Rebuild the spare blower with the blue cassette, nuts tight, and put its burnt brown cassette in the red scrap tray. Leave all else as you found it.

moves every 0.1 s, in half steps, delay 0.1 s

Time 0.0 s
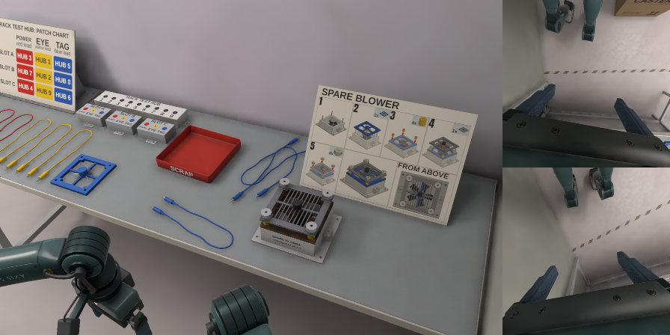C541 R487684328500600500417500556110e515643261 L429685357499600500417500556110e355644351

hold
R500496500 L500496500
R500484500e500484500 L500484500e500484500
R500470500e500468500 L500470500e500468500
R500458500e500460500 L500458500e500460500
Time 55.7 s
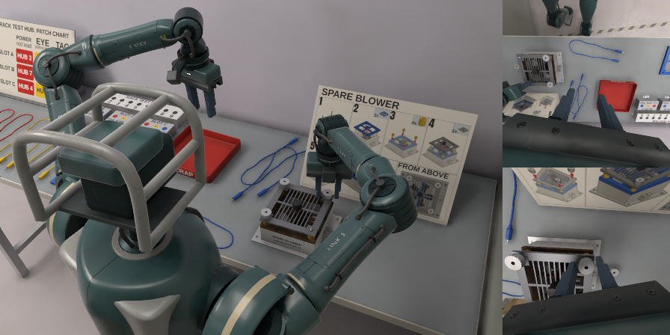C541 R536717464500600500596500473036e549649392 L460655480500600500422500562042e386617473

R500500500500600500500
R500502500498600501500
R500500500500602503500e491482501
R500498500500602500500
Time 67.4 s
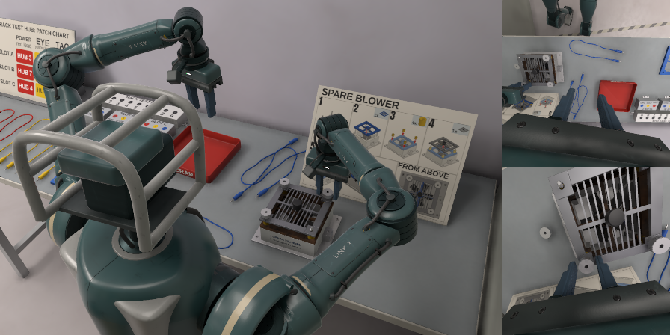C541 R536717464500600500418500557036e552657391 L460655480500600500422500562042e386617472

R498500501500600503500
R498500501500602503500
R500500500498602501500
R500500500500602500500
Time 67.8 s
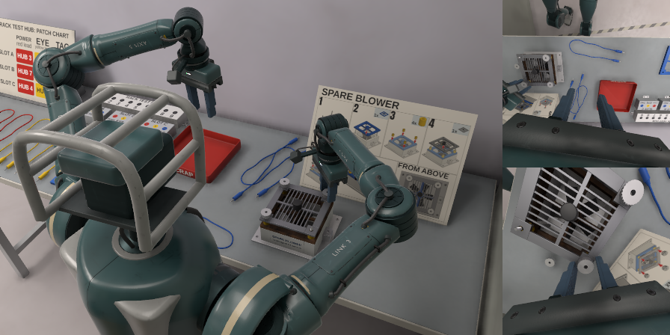C541 R536716464500600500490500600036e551655392 L460655480500600500422500562042e386617473

R500500500500602500500e497486500
R500500500498600501500
R500500500498600501500
R500500500500602500500
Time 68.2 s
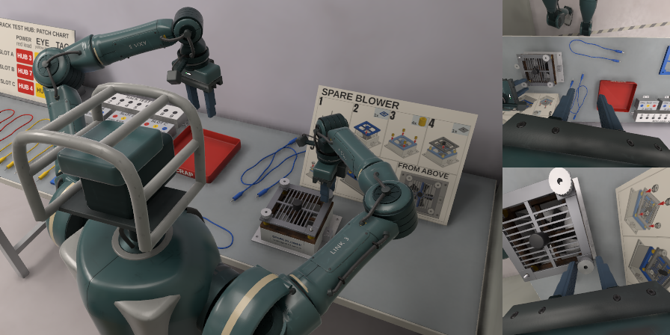C541 R536716464500600499563501578036e550653392 L460655480500600500422500562042e386617473

R500500500500602500500
R500500500501600502500
R500500500501600502500e497486500
R499500498498602501500
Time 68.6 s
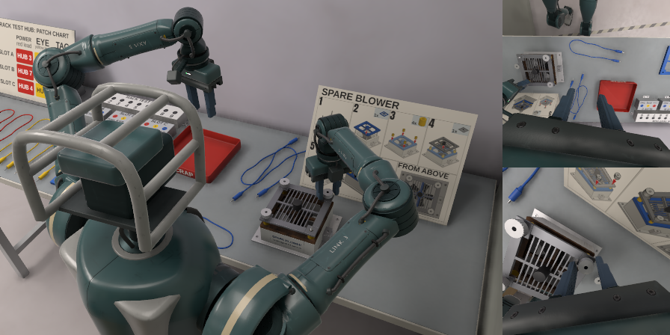C541 R536717464500600500599500512036e550650391 L460655480500600500422500562042e386617473

R500500500498602501500
R500500500498602501500
R500500500500602500500
R500500500500602500500
